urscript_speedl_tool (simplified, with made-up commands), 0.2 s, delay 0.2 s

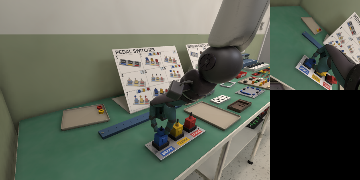R 77 261 355, 0 100 0, -66 0 75, 7, tips 8 30 125, 22 59 126, 6 45 70, -10 42 62, -21 41 55. Base. Camera 330, 0 36 93, 100 0 0

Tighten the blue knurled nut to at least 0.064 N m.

speedl(in_tool([0.000, 0.000, 0.000, 0.00, 0.00, 0.00]), a=5)
rq_move(255)
set_thumb([-0.007, -0.052, 0.014])
set_index([-0.012, 0.047, 0.015])
set_middle([0.000, 0.000, 0.000])
set_ring([0.000, 0.000, 0.000])
set_little([0.000, 0.000, 0.000])
set_base([0.000, 0.000, 0.00])
